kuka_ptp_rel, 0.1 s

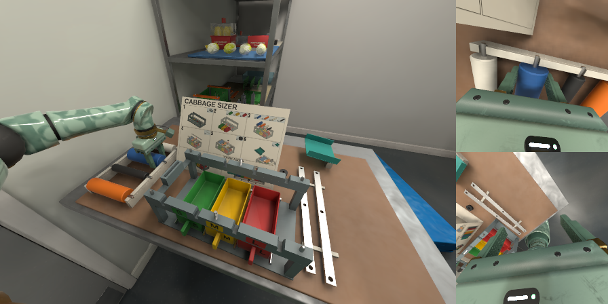R joints 151 58 -111 100 -112 135 -159, 453 -331 313, 0 0 -100, -50 -87 0, 110. L joints 106 64 -102 84 -117 98 -100, 540 438 49, 0 0 -100, -100 0 0, 53. Torso joints 235. Base. Head 18 39. Camera 193 27 460, 74 24 -63, 31 -95 0

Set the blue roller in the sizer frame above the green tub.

R: PTP_REL {A1 0.04, A2 0.07, A3 -0.01, A4 0.06, A5 -0.01, A6 0.02, A7 -0.01}
L: PTP_REL {A1 1.11, A2 0.12, A3 -0.05, A4 0.20, A5 -0.24, A6 1.30, A7 -0.53}
L: GRIP(42.7)
